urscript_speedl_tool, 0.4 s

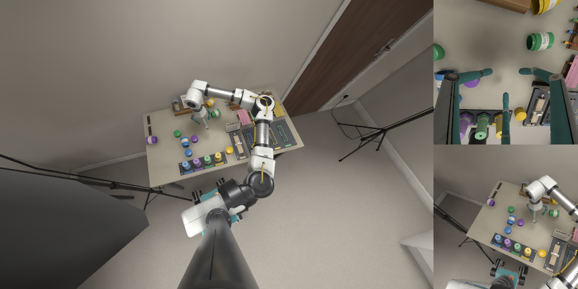R -85 899 505, 13 99 6, 99 -12 -9, 71, tips 0 -42 199, 36 21 199, -36 21 199. Camera 1016, 0 93 36, 100 0 0

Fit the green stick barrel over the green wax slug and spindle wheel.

speedl(in_tool([0.203, 0.098, 0.065, -0.10, 0.03, -0.98]), a=5)
rq_move(150)
set_thumb([0.000, 0.000, 0.000])
set_index([0.000, 0.000, 0.000])
set_middle([0.000, 0.000, 0.000])
